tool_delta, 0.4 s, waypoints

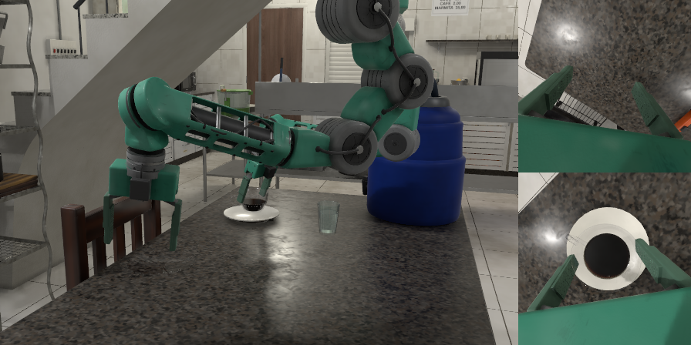R -21 426 1635, -29 93 24, 64 0 77, 100. L -209 310 875, -12 99 12, 99 12 3, 104. Base. Camera 1283, 0 21 98, 100 -1 0

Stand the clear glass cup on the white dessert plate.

R494502517500500501491 L500500500 B500500500
